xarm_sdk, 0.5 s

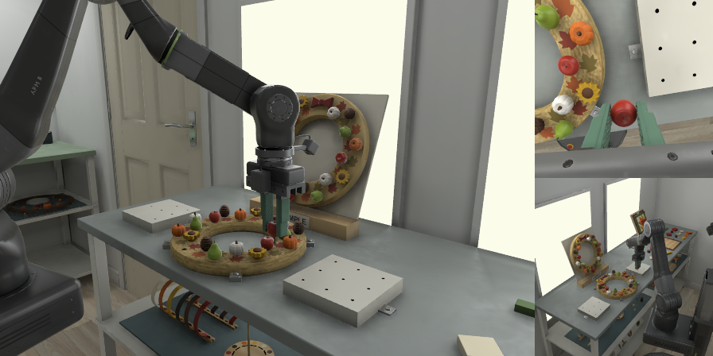R 363 -436 114, 0 0 -100, -33 -94 0, 28. Base. Camera -280 -783 384, 85 48 -23, 49 -87 0
arm.set_servo_cartesian([362.9, -436.5, 114.1, 179.8, 0.0, -19.1])
arm.set_gripper_position(219)
base.move(0.0, 0.0, 0.0)

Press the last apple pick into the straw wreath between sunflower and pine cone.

arm.set_servo_cartesian([354.2, -310.4, 114.7, 180.0, 0.1, -19.1])
arm.set_gripper_position(142)
